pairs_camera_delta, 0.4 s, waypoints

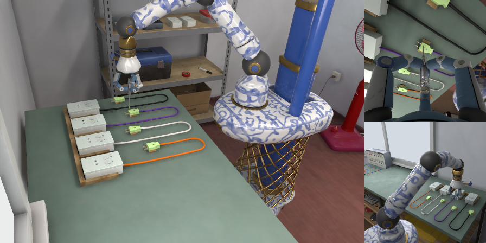R -206 -122 1243, -5 82 57, 93 -17 32, 8, tips 0 -13 132, 8 6 131, -11 6 131. Base. Camera 686, 5 -84 -54

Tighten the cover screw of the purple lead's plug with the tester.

position x=+3 y=+3 z=-4 rotation rx=+0.5 ry=+1.8 rz=-2.7 grip=-8 thumb thumb_x=-1 thumb_y=+16 thumb_z=-11 index index_x=-14 index_y=-12 index_z=-14 middle middle_x=+20 middle_y=-14 middle_z=-20 | base forward=+0 left=+0 turn_left=+0.0
